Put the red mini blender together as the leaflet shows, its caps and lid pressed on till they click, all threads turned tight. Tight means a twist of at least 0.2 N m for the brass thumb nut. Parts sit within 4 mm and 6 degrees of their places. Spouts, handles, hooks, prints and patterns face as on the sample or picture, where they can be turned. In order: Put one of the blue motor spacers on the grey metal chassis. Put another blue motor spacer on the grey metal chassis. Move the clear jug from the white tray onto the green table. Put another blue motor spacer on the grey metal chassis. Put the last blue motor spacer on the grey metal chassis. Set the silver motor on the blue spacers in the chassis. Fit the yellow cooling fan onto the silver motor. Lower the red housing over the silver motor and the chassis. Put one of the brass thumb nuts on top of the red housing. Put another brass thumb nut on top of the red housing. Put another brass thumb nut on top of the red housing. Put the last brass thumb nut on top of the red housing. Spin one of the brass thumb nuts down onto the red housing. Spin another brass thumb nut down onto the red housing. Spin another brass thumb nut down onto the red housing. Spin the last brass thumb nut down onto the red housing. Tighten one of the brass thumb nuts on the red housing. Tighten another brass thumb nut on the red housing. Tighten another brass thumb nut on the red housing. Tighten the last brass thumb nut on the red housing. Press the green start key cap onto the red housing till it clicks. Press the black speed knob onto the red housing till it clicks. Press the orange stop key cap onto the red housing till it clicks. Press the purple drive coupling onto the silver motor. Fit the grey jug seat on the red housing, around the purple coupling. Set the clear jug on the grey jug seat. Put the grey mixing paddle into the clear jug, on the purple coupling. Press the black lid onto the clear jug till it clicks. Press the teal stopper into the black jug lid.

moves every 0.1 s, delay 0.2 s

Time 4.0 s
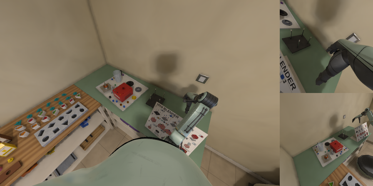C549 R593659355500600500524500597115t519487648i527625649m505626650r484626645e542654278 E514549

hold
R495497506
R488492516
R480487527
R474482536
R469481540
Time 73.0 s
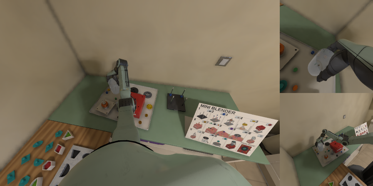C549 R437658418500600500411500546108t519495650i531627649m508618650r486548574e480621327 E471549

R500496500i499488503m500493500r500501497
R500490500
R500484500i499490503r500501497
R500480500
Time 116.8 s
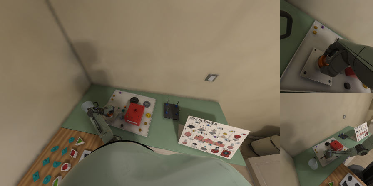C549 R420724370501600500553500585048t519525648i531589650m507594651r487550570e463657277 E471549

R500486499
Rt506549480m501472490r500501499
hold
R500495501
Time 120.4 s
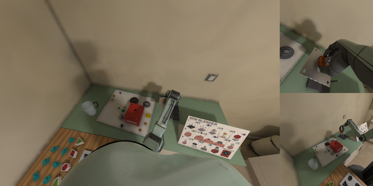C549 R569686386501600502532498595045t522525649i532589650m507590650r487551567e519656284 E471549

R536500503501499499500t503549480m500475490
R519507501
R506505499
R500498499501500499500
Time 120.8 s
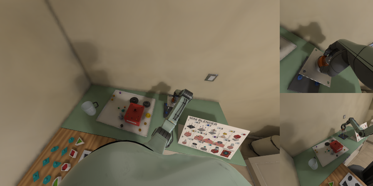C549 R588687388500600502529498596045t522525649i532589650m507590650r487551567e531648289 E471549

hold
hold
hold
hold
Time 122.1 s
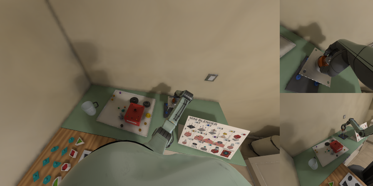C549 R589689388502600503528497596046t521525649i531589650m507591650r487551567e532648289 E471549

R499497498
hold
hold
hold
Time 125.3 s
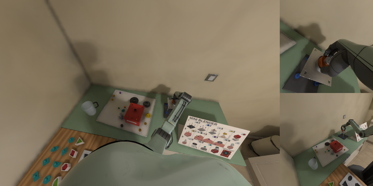C549 R589693388505600503525495597046t519525648i531589650m508591650r487551567e531649288 E471549

R499500498
R499501498
hold
hold
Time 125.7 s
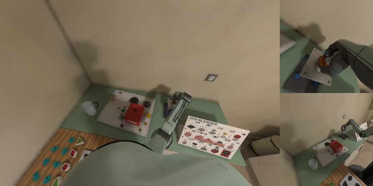C549 R590693388506600504525495597046t519525648i531589650m508591650r487551567e531650288 E471549

hold
R499498499
R499496500
R499496501
R499496502
R498496501
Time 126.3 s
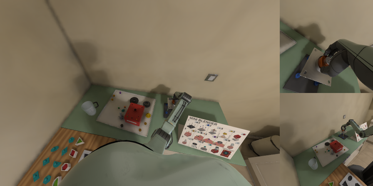C549 R589693388505600503525496597046t519525648i531589650m508591650r487551567e531650288 E471549

hold
R498496499
R498496498
R498496498
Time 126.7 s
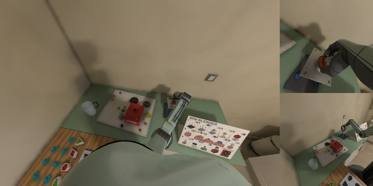C549 R589693388505600503526496597046t519525649i531589650m508591650r487551567e531650288 E471549

R499496498
R500496498
R501496498
R501496499
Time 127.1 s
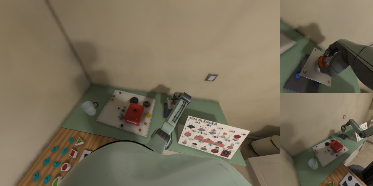C549 R589693387505600503526495597046t520525649i531589650m508591650r487551567e530650287 E471549

R502496499
R501495500
R501495501
R500494502
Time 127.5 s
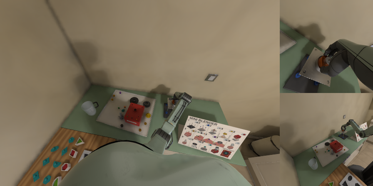C549 R590694387505600503526496597046t520525649i531589650m508591650r487551567e531650288 E471549

hold
R498494501
hold
R499496500
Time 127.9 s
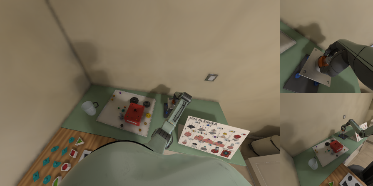C549 R590694388505600503526496597046t520525649i531589650m508591650r487551567e531649288 E471549

R500497499
R500498498
R500498499
hold
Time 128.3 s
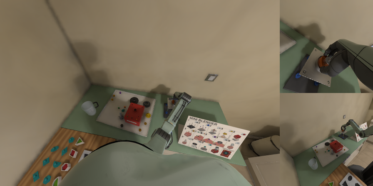C549 R589694388505600503526496597046t520525649i531589650m508591650r487551567e531650288 E471549

hold
hold
R499499499
R500503499
R500507499
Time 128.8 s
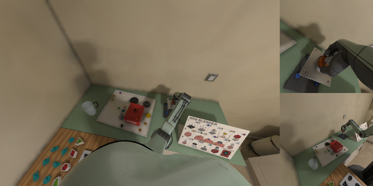C549 R589695388505600503525496597046t520525649i531589650m508591650r487551567e531650288 E471549

R500508499
R499515499t504550480i495474493m501476491
R499523499
R499532499i497476494m499475492
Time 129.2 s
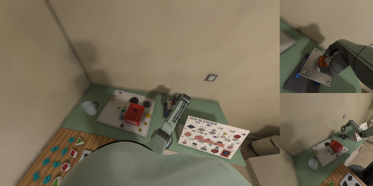C549 R590697388506600504525495597046t520525649i531589650m508591649r487551567e531650288 E471549

R499541499
R499550499
R499558498
R505504508499500500500
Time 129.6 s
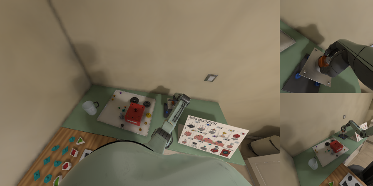C549 R592698391507600505526493596046t520525648i531588650m507590649r487551567e533649292 E471549

hold
hold
hold
hold
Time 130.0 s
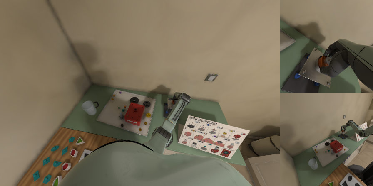C549 R591698390506600502526496596045t520524648i531587650m507589650r487551567e532648289 E471549

R500501500501500500500t503539487i498484495m500481492
R501502502t501512497i499492498m500490497
Rt500497500i500498499m500498499
Rt500497500i500499499m500499499
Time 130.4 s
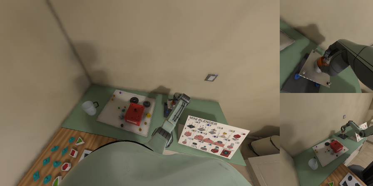C549 R592699391506600504526494596039t520529648i530585650m507589651r487551567e533649290 E471549

Rt500498500i500502500m500504501
Rt500498500i500503501m500503501
Rt500497500i500504501m500504500
Rt500493500i500507501m500506500r500498504
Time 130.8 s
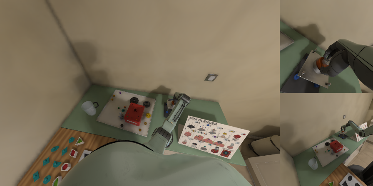C549 R592699391507600505526494596042t520525648i530583649m507587650r487551567e532648290 E471549

Rt500492500i500510500m501508499r500499506
Rt499492500i500511500m501508499r500500508
Rt499496500i500507500m501505500r500499507
Ri500503500m500501500r500499506
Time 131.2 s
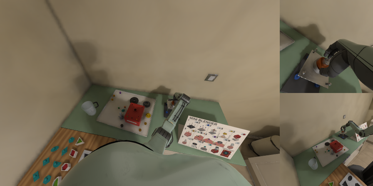C549 R591699391506600504526494596055t520519648i530591650m507594650r487550571e532649290 E471549

Rr500498504
Rr500499502
hold
hold
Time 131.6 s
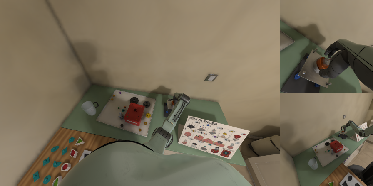C549 R591699391506600504526494596065t519514648i530598650m508598650r487548579e532649290 E471549

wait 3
R500500500499500501500
R500501500498501501500
R500501500498501501500
R500502500497500502500
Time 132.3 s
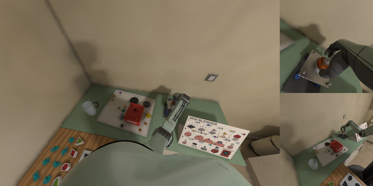C549 R591699391506600503526495596065t519514648i530598650m508598650r487548580e532648290 E471549

R501502500497501502500
R501501501498501501500
R500501501498501502500
R500501500497501502500
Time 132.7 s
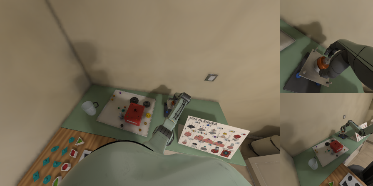C549 R591700390503600499528500596065t519514648i530598650m508598650r487548580e533646292 E471549

R500502500
R500502500498500501500
R501501500497501502500
R501501501497501502500
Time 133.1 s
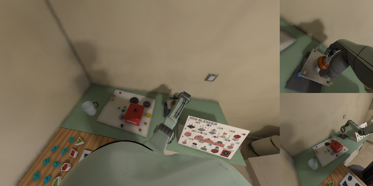C549 R591701390501600495528504596065t519514648i530598650m508598650r487548580e535644294 E471549

R500502501498501502500
R500502500498501502500
R501501500497501502500
R501501500
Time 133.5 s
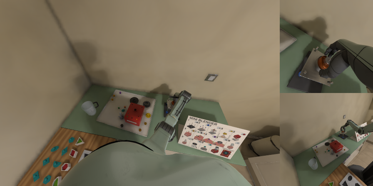C549 R591702391498600492530508595065t519514648i530598650m508598650r487548580e536642296 E471549

R500501500498500501500
R500502500497501502500
R501501501497501502500
R500501501498501502500
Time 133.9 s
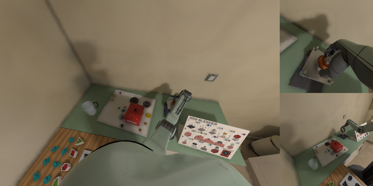C549 R592702390495599488530513594065t519514648i530598650m508598650r487548580e538640298 E471549

R500501501498501502500
R500502500498501501500
hold
hold
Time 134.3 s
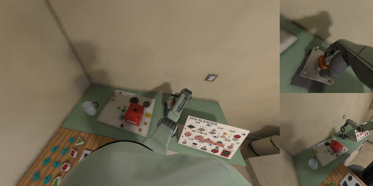C549 R592703391492598485531517593065t519514648i530598650m508598650r487548580e540636301 E471549

R500499500500500500500
hold
hold
R501501500500500501500
R501503500501500502500
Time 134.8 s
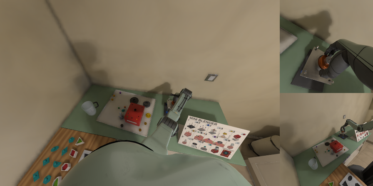C549 R592703391492598484532518593065t519514648i530598650m508598650r487548580e540636301 E471549

R502503500501500503500
R501503500501500503500
hold
hold
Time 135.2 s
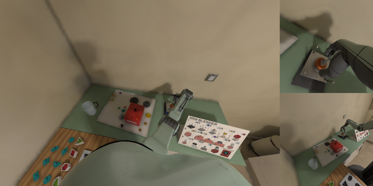C549 R592704391488598485531518593065t519514648i530598650m508598650r487548580e541635302 E471549

hold
R500500500
Rt500502500i500499500m500499500
Rt500505500i500495500m500495500
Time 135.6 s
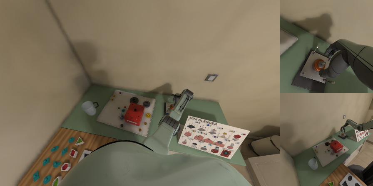C549 R592705391488598485531518593065t519514648i530598650m508598650r487548580e542634302 E471549

Rt500508500i500492500m500492500
Rt500510500i500490500m500490500
Rt500511500i500489500m500489500
Rt500509500i500489500m500489500
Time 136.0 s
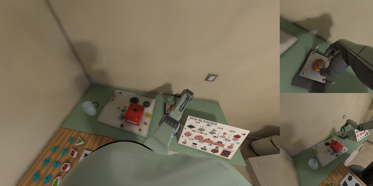C549 R592705391488598485531518593052t519520648i530592650m508592650r487548580e542634302 E471549

Rt500508500i500496500m500495500
Rt500502500i500496500m500496500
Rt500502500
Ri500498500
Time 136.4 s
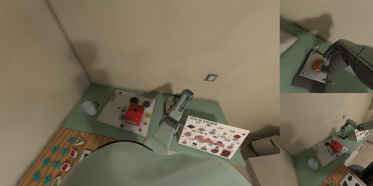C549 R592705391488598485531518593031t520531648i530581650m508581650r487548580e542634302 E471549

Rt501512498i500494499m500494498r500501498
Rt500501500i500499500m500499500r500500501
Rt500505499i500497499m500498499r500500499
Rt499496501i500503501m500503501r500500501
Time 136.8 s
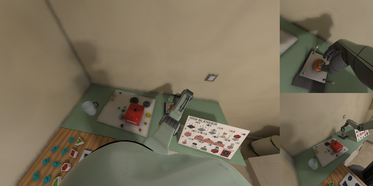C549 R592705391488598485531518593020t520537648i530576649m508576649r487549579e542634302 E471549

hold
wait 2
R499499500
R499498499501499499500
R499498499
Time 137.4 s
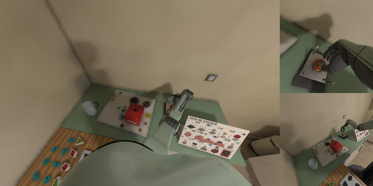C549 R592705391488598485531518593026t519534649i530579650m508579650r487549580e542634302 E471549

R499499499501499499500
R500498500502499498500
R499498499
R499498499501500499500
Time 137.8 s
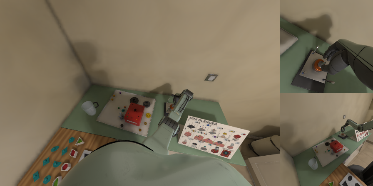C549 R592704391489598486530516594026t519534649i530579650m508579650r487549580e541636301 E471549

R499498499502500499500
R499498500502499499500
R499498500501499499500
R499498499501500498500
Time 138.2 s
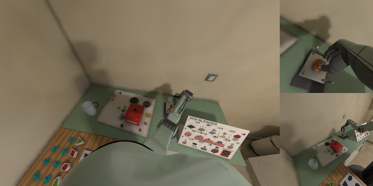C549 R592703390492599489530513595026t519534649i530579650m508579650r487549580e539639299 E471549

R499499499501500498500
R499499499501499499500
R500497500502499499500
R500498499
